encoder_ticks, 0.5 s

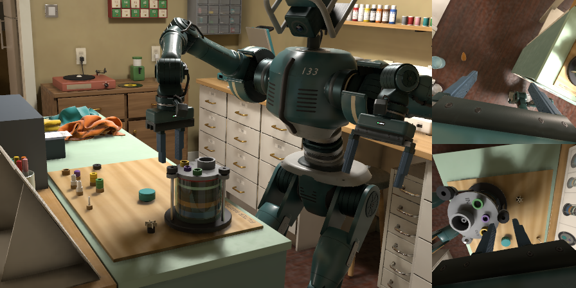R joints 117 7 -123 68 -53 76 146, 538 -39 190, 0 0 -100, 99 -13 0, 37. L joints 130 97 -108 127 -91 92 -150, 359 407 220, 34 0 -94, -1 -100 0, 110. Torso joints 354. Base. Camera 1332 928 575, -67 -69 -27, -72 70 2
3377,2125,647,2820,1446,2913,3708,37,3524,3155,815,3490,1010,3098,336,110,354,0,0,2048

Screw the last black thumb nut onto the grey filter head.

3384,2329,663,2993,1342,2909,3283,40,3524,3155,815,3490,1010,3098,336,110,354,0,0,2048
